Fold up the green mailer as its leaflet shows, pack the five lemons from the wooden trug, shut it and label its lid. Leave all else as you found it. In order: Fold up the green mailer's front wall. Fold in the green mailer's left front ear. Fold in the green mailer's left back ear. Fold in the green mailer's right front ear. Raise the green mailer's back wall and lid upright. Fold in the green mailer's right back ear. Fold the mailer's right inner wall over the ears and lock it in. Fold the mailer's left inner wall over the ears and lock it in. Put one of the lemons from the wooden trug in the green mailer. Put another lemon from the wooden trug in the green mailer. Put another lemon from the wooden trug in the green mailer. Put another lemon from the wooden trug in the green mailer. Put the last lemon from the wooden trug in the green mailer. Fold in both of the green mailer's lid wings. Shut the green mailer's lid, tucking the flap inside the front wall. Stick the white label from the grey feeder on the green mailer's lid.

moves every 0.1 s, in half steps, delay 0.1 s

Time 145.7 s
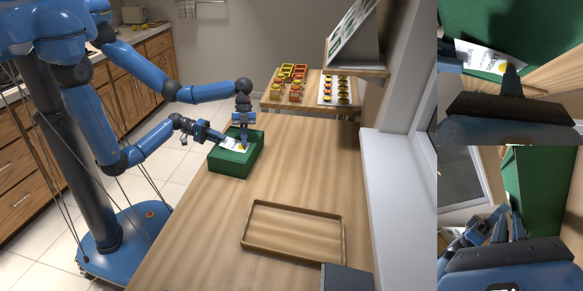C535 R496664488589521460481598508013e393658450 L515666480497586450600500493000e441625532

hold
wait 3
R502500499
hold
hold
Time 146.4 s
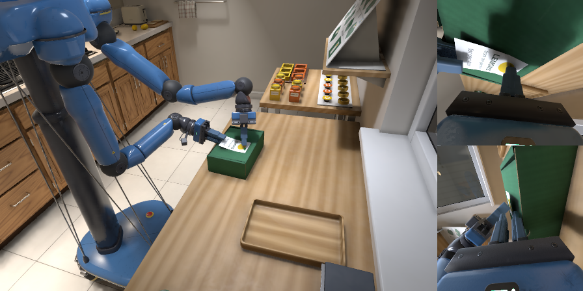C535 R496664488589521460481598508013e393658450 L515666480497586450600500493000e441625532

hold
R488500507
R472500513
R467500514
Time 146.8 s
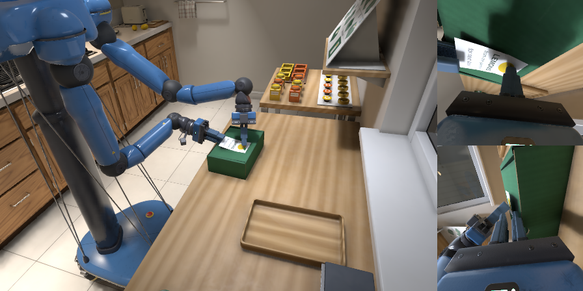C535 R493664489589521460481598508013e392658450 L515666480497586450600500493000e441625532

R469500515
R469500515
R466500510 L498508499500500500530
R460496485 L495496503
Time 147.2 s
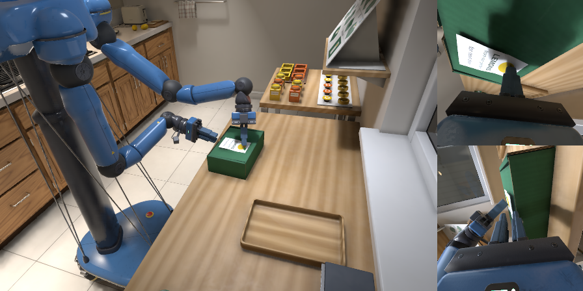C535 R485664492589521460481598508013e391659448 L515666480497586450600499493000e441625532

R452492461 L486482505
R449488449 L465478514
R451488452 L444486523
R468492471 L441494526
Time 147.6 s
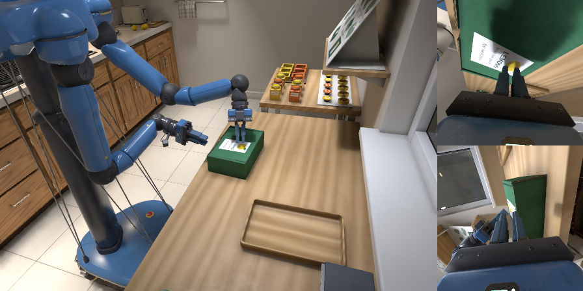C535 R476662484589521460481598509013e386658439 L510663482497587450600500493019e438629533

L453498523
L474510514
L493520504
L500524500
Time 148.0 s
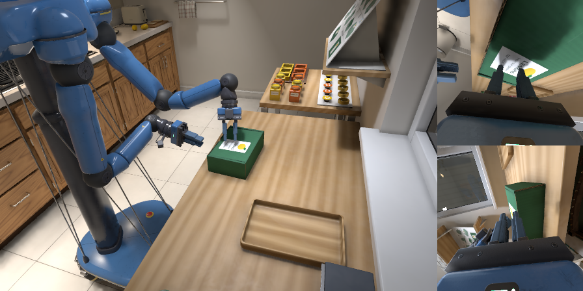C535 R473661482589521460481598508013e384658435 L501664486497586450600499493030e430637536

L500524500
hold
L498512499501500502500
hold
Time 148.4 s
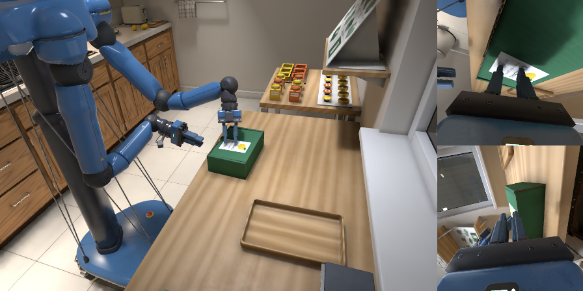C535 R473661482589521460481598508013e384658435 L502666486498586450600499493030e430638536

hold
R489498503500500500534 L501478504
R477494510 L505446514499498502500
R474492512 L519436530496492501500
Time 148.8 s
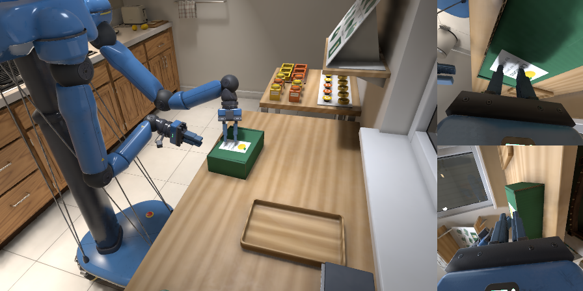C535 R471661483589521460481598508013e384658435 L502661487497586450600500494030e431636536

R474492512 L529452545492484500500
R474494514 L540462558488478499500
R476494512 L546468568485476500500
R486496507 L549472573488476499500
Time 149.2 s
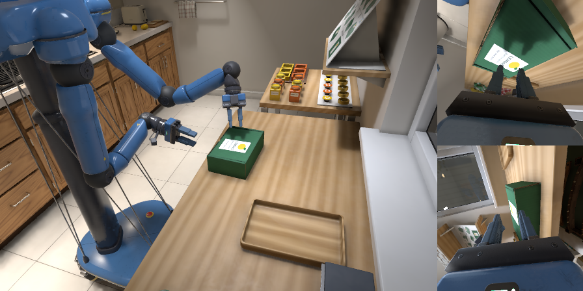C535 R465659486589521460481598508048e385658435 L511652500505582443600500509030e435635543

L544478568490480499500
L527486540494488500500
L509496513498496499500
hold
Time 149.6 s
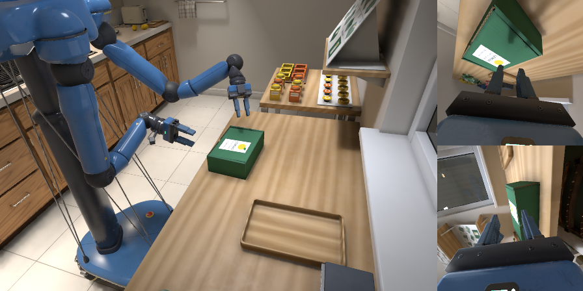C535 R464659486589521460481598508047e385658435 L517648509511579439598501519030e437633548

hold
hold
hold
R498500501
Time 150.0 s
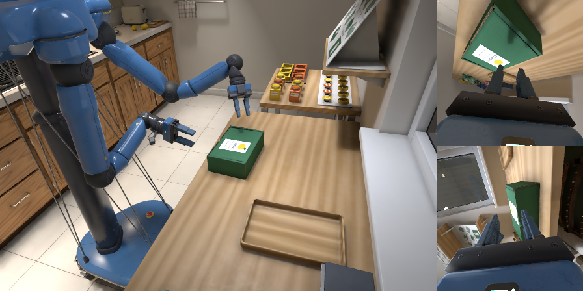C535 R464659486589521460481598508047e385658435 L517649509512579440598500519030e437633548

hold
hold
hold
hold
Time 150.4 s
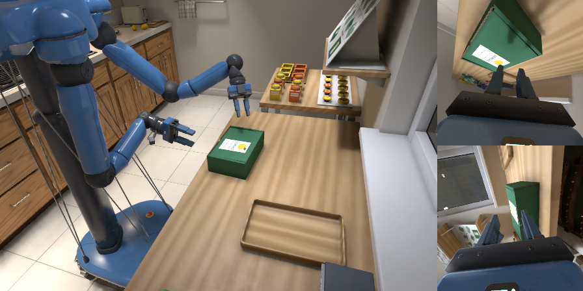C535 R464659486589521460481598508047e385658435 L517649509512579440598500519030e437633548

hold
hold
hold
hold
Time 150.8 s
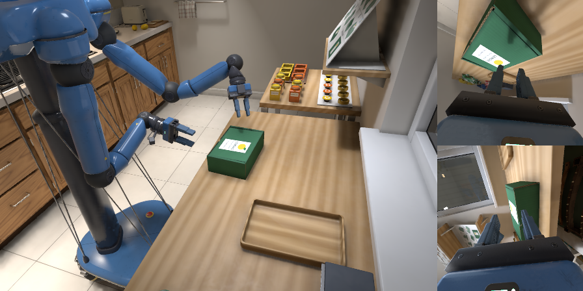C535 R464659486589521460481598508047e385658435 L517649509512579440598500519030e437633548

hold
hold
hold
hold
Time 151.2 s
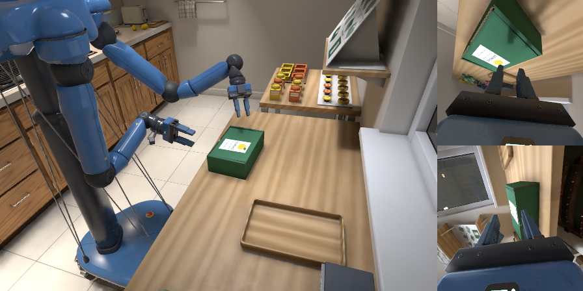C535 R464659486589521460481598508047e385658435 L517649509512579440598500519030e437633548

done
